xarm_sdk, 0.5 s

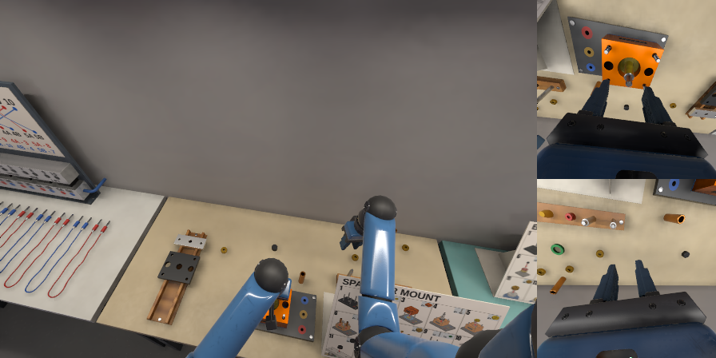R 473 -318 1000, 8 10 -99, 0 99 10, 32. L 356 -49 984, 15 -4 -99, 32 95 1, 58. Base. Camera 108 -8 1765, 67 -7 -74, -11 -99 0
right.set_servo_cartesian([473.1, -318.5, 1000.0, 174.0, 4.4, 179.7])
right.set_gripper_position(291)
left.set_servo_cartesian([355.8, -48.7, 984.0, 179.6, 9.2, 161.1])
left.set_gripper_position(526)
base.move(0.0, 0.0, 0.0)

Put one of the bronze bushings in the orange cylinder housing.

right.set_servo_cartesian([473.4, -318.7, 999.7, 174.0, 4.4, 179.7])
left.set_servo_cartesian([411.0, -118.4, 951.4, 178.4, 2.8, 142.8])
left.set_gripper_position(377)
base.move(0.1, 0.0, 0.0)
